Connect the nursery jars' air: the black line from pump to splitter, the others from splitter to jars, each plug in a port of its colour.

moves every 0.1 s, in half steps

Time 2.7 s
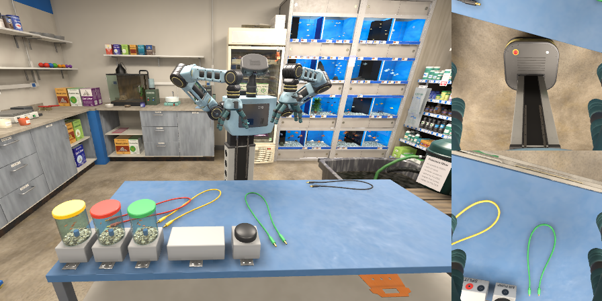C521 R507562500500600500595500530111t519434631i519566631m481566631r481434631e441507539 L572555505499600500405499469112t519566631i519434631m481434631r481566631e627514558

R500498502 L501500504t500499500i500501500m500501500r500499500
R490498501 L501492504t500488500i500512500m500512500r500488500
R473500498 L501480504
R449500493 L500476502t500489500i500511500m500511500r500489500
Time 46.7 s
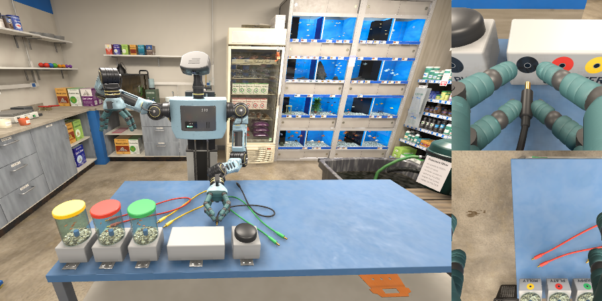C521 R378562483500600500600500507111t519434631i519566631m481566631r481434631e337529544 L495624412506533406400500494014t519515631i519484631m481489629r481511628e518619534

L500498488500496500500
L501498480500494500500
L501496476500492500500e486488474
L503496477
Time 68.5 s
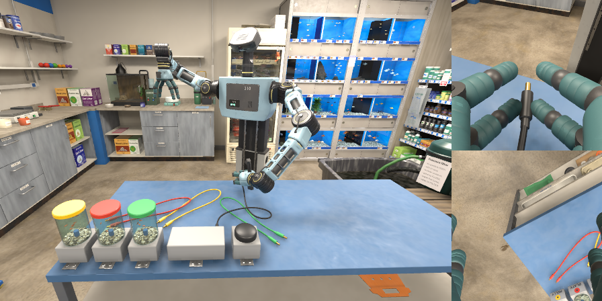C521 R418533541500600500589500455111t519434631i519566631m481566631r481434631e415501614 L517621486458533584589500545014t519515631i519485631m481488630r481511629e586550471

L506444459500436502500
L506456457500432502500
L504464457500430502500
L504472457500430502500e587474530
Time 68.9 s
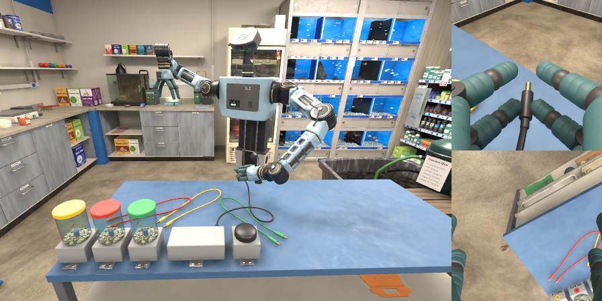C521 R419533541500600500589500455111t519434631i519566631m481566631r481434631e415500614 L517613478431533564568500573014t519515631i519485631m481488630r481511629e603544474

L502478457500430502500e580482535
L502482455500430502500
L502486455502430500500
L503488453500430500500
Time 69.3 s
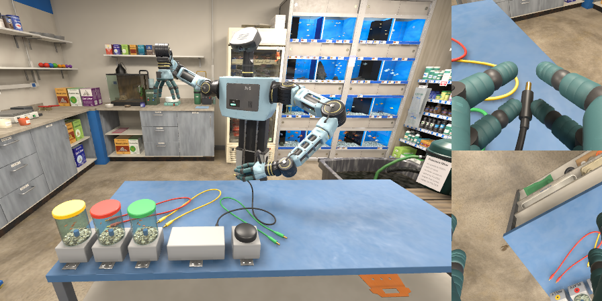C521 R419533541500600500589500455111t519434631i519566631m481566631r481434631e415500614 L516610471413532538540501592014t519515631i519485631m481488630r481511629e615541479

L503492453500430500500
L501494453500430502500
L501498453500430502500
L502500455500434500500
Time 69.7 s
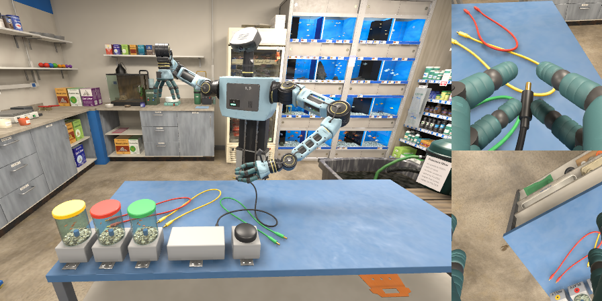C521 R419533541500600500589500455111t519434631i519566631m481566631r481434631e415500614 L516608462405531498498500600014t519515631i519485631m481488630r481511629e623544486

L502502459500438500500e531560558
L503504463500444498500e524576567
L504506471500454500500e516580570
L507506475500460500500e508564553
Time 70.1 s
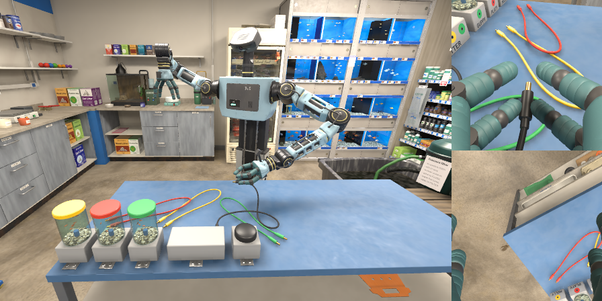C521 R419533541500600500589500455111t519434631i519566631m481566631r481434631e415500614 L515609455410532469468501595014t519515631i519485631m481488630r481511629e627554495

L507506475500462500500e497536525
L505508467500456500500
L502512459502446498500
L501514451502436498500
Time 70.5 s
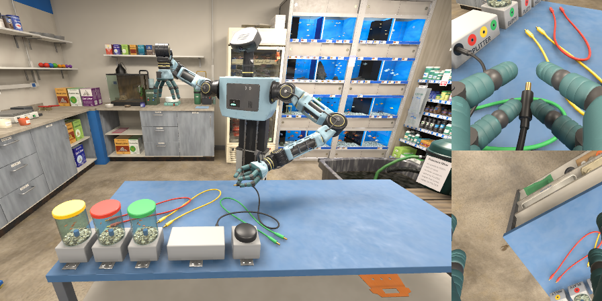C521 R419533541500600500589500455111t519434631i519566631m481566631r481434631e415500614 L516609450417531453451500587014t519515631i519485631m481488630r481511629e626559498

L501516449502432498500
L501516447500430498500
L500516445500430498500
L500518443500428500500
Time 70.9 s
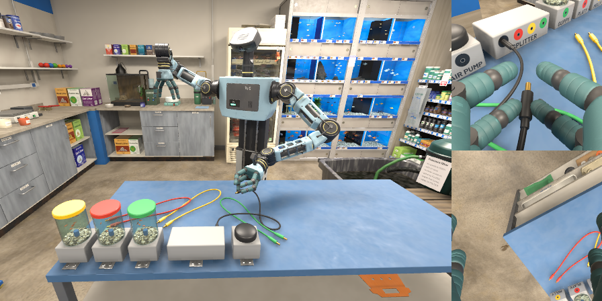C521 R419533541500600500589500455111t519434631i519566631m481566631r481434631e415500614 L516612440443532425421500561014t519515631i519485631m481488630r481511629e618567497

L499520439500428500500
L499522437500428500500
L499524436500428500500
L499524434500430500500
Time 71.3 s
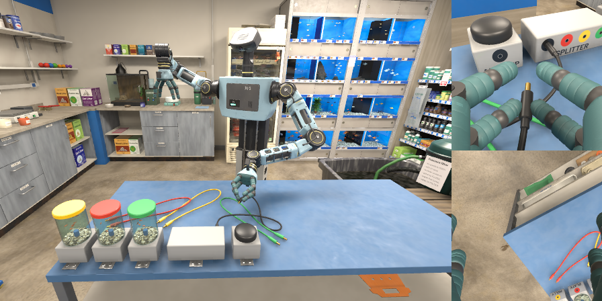C521 R418533541500600500589500455111t519434631i519566631m481566631r481434631e415500614 L517615429475532409404500527014t519515631i519485631m481488630r481511629e603578498

L499528436500436502500
L499530437500448502500
L501532439500466500500
L503528447
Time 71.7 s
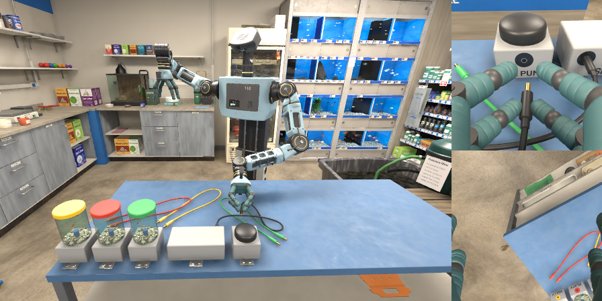C521 R418533541500600500589500455111t519434631i519566631m481566631r481434631e415500614 L517620419503532405400500497014t519515631i519485631m481488630r481511629e585584498

L504524457
L504518473
L504508485
hold
